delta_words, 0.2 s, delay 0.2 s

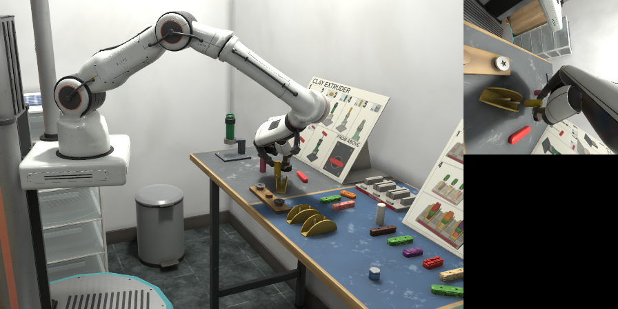R 151 498 1421, 25 82 51, -89 -1 45, 6, tips 22 46 177, 22 86 178, 9 62 106, -14 57 94, -30 56 85. Base. Camera 549, 0 32 95, 100 -1 0

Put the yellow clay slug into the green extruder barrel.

R right 0 close 6t501508497i501491497m500499495r500500496l501500496 B500500500
